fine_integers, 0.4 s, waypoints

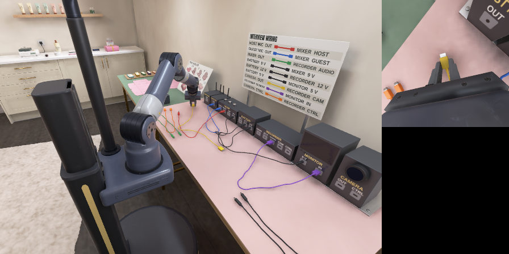R 555 496 854, 22 37 -90, 86 -52 -1, 19. Base. Camera -42 -670 1429, 38 77 -51, 89 -45 -1
55516,49574,85401,-24970,-14107,-5558,1876,0,0,0

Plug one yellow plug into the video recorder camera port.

54121,39363,96110,-26127,-12277,-5788,12,-1,-4,1
